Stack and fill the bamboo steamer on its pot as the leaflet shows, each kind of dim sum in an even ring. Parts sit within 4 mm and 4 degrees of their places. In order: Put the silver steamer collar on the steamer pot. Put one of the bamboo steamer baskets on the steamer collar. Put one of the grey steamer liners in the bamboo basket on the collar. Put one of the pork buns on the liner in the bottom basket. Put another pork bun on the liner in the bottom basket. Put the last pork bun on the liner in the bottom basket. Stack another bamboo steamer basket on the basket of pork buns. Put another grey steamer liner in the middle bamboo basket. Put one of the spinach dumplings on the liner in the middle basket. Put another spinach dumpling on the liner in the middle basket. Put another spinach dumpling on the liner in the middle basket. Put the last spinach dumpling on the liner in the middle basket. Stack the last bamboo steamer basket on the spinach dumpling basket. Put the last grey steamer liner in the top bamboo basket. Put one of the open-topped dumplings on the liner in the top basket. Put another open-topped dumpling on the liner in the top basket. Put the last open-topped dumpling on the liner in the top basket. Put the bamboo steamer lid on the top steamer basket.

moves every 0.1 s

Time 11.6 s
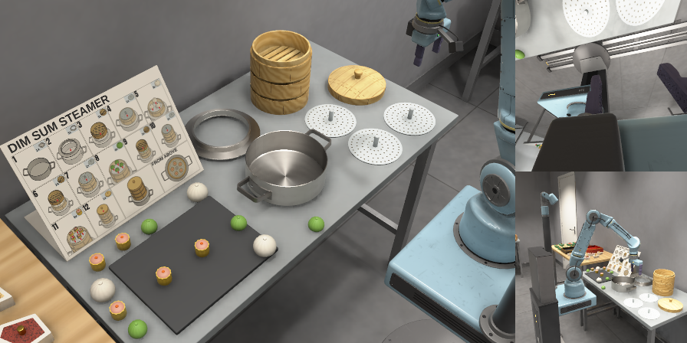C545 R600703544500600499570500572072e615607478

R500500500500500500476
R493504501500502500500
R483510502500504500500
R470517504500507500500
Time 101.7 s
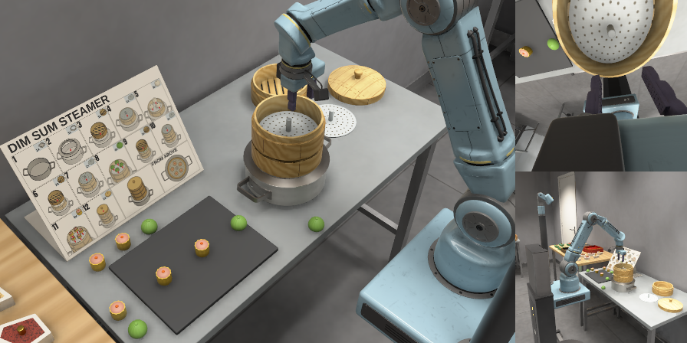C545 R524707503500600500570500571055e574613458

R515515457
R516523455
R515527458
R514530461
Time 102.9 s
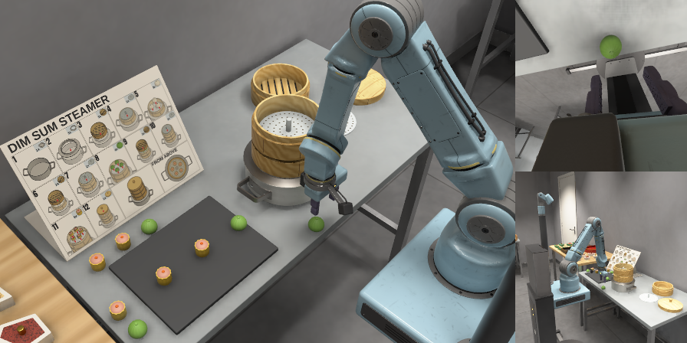C545 R537756469501600499570500572055e553626460

R502520495
R501509498
R500503499
R500502500
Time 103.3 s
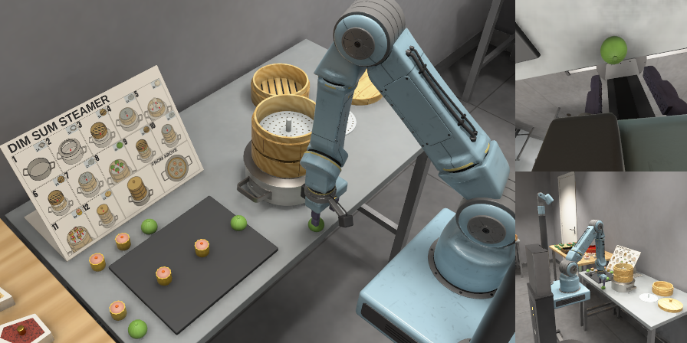C545 R538762467501600500570500572055e548631462

hold
hold
hold
R496508505
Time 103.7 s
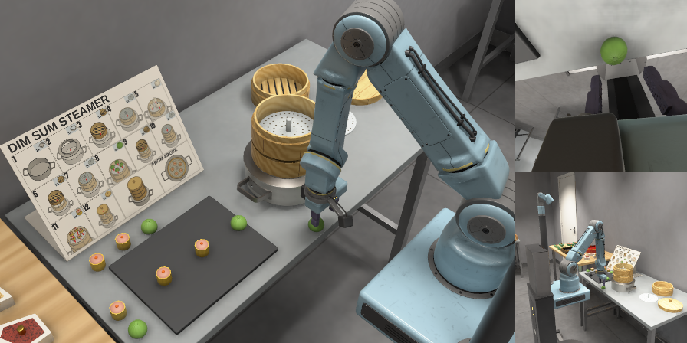C545 R537762467501600500570500572055e548631462

R492517510
R493522508
R497520504
R499515501
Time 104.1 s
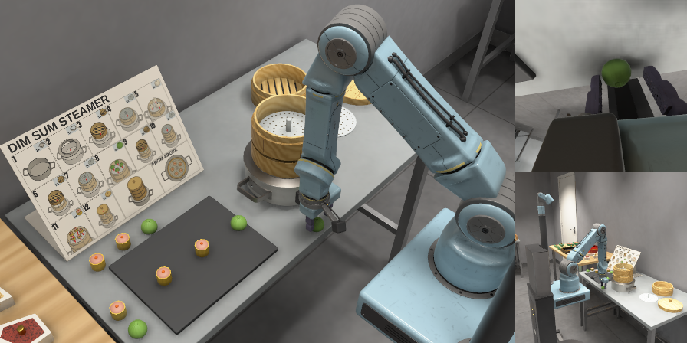C545 R535771470501600500569500572055e543638467

R500510501500501500490
R501505501
hold
R501500501
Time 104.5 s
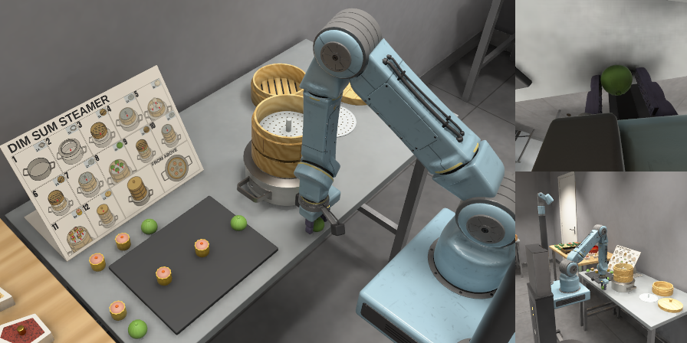C545 R535773471501600499570500571045e542641468

R501500500500500500495
hold
R500500500
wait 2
R500500500500500500497
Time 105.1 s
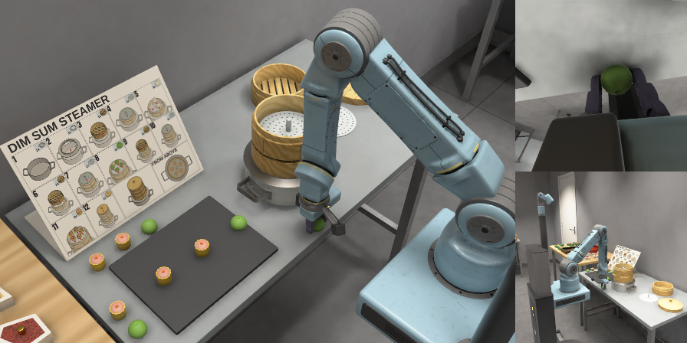C545 R535773471501600499570500571040e542641468

hold
hold
hold
hold
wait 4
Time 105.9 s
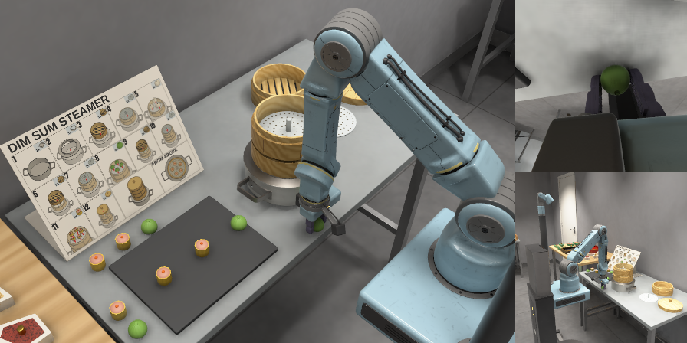C545 R535773471501600499570500571037e542641468

R500492500
R500482501501499501500
R499469502
R499458503
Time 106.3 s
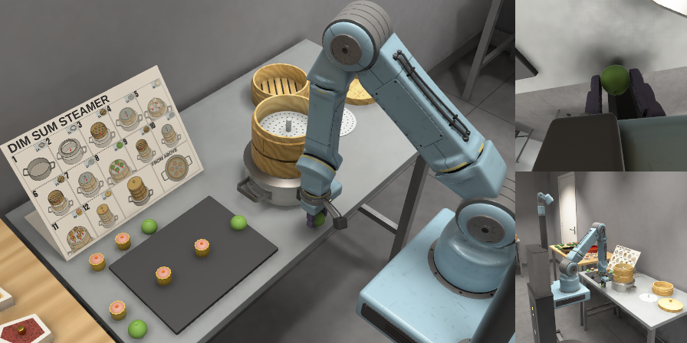C545 R535765471500600500570500572037e546634465

R499451503
R499450503
R498449506
R498450509
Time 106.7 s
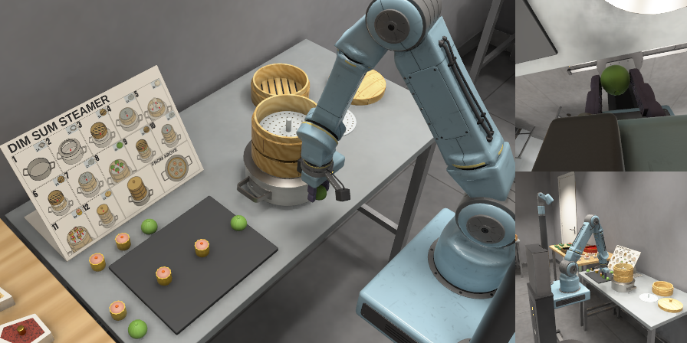C545 R535744473500600500570500572037e562618456

R497450512
R496452513
R495457517
R494463523
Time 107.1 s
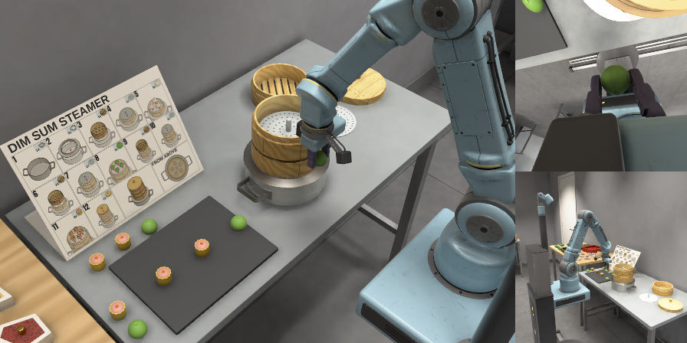C545 R533722478500600500570500572037e576609450

R491470532500500499500
R489475539
R489489541
R490501540
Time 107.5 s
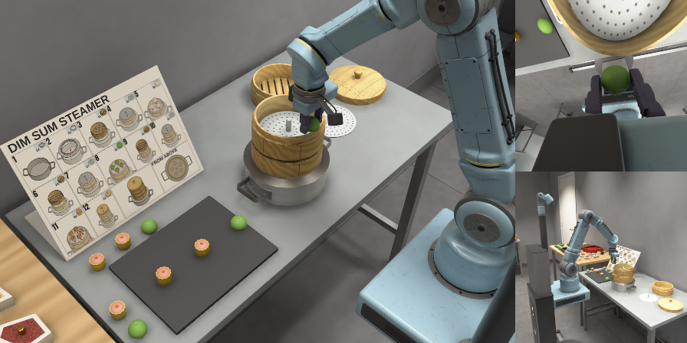C545 R529712494501600500570500572037e577610454

R492508532
R495509522
R497507513
R498505507
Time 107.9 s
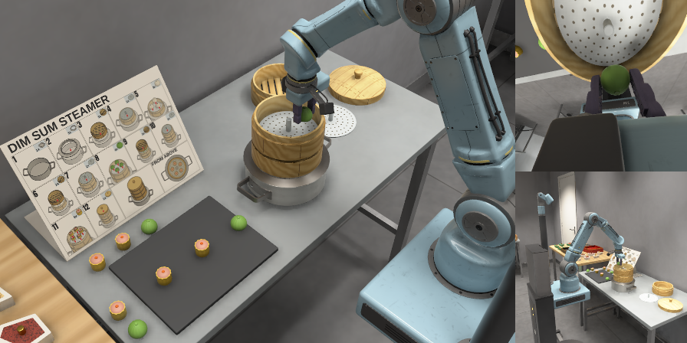C545 R526715504501600500570500572037e572615461

hold
R500500501
hold
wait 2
R500510499
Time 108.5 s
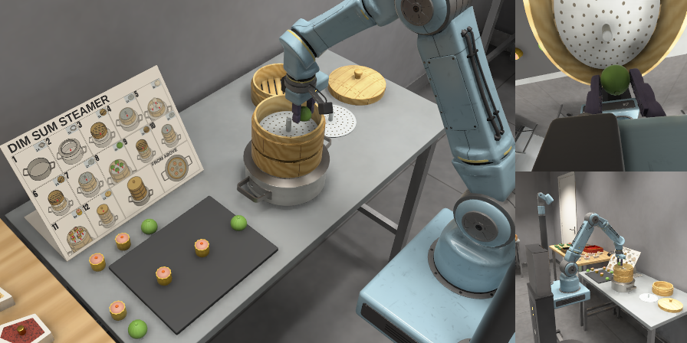C545 R526716505501600500570500572037e572615462

R500520498
R500527498
R501527499
R501522500
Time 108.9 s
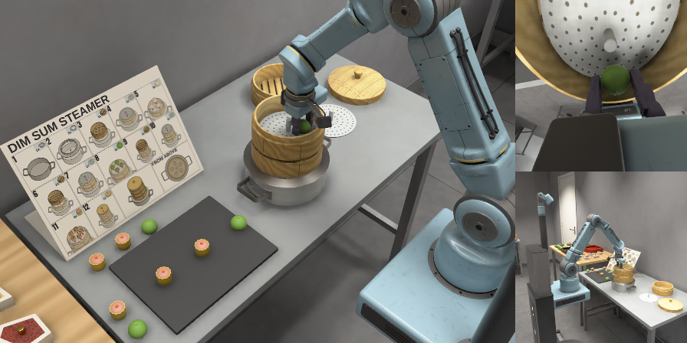C545 R526726505501600500570499572037e568619465

R500516500500500501500
R500510499
R500507500
R500504500
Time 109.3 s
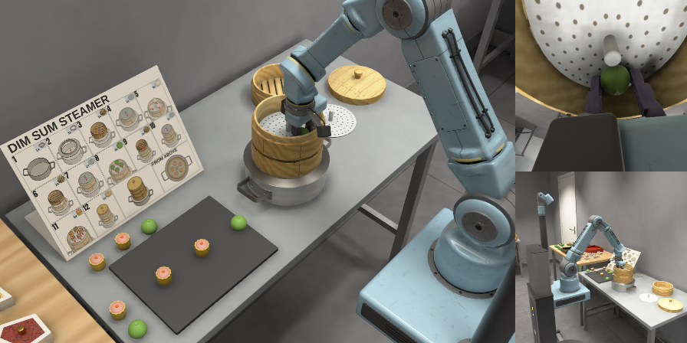C545 R526731505500600500570500572037e566621467

R500502500500500500510
hold
hold
hold
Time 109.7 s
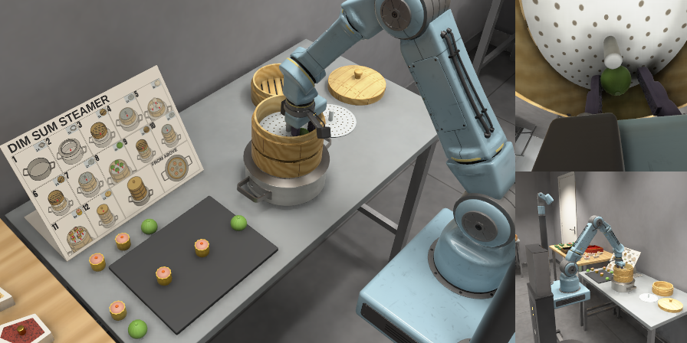C545 R526732505500600500570500572047e566621468

hold
R499499499
R498497498
R498486499
R499474500
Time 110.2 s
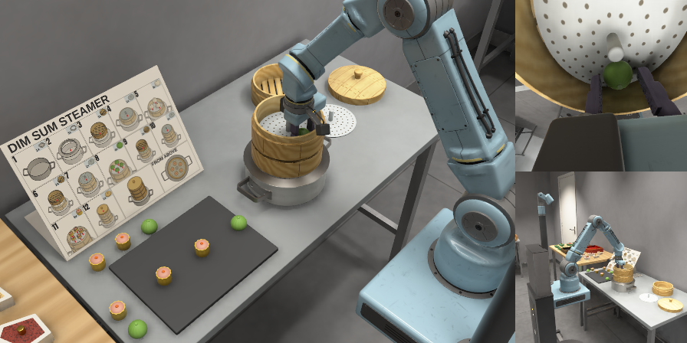C545 R525728504500600500570500572047e567620466

R499461499
R497455496500500499508
R490458489
R482468481
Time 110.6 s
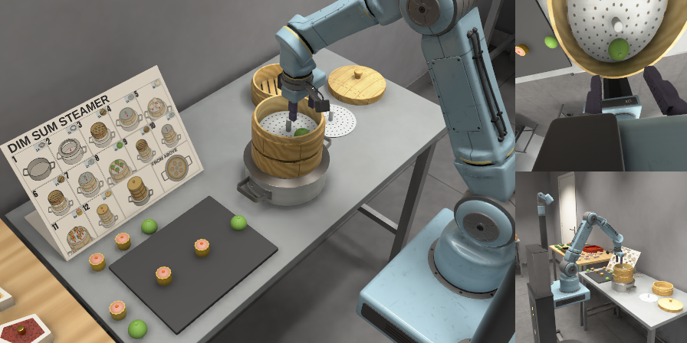C545 R523710501500600500570499572055e573614459

R474484473
R470500468
R467514464
R466521463
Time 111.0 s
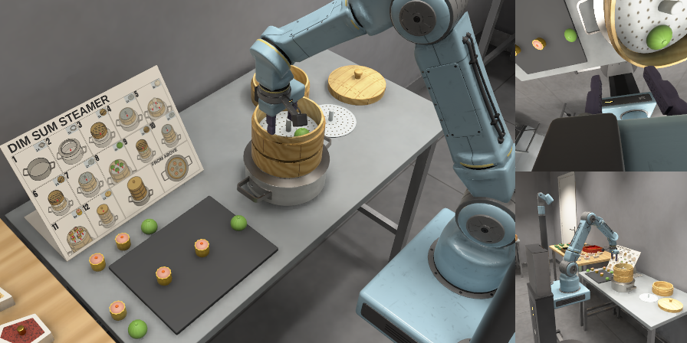C545 R509711486501600500570499572055e568614453

R467523464
R469525466499500501500
R475532473
R481540480
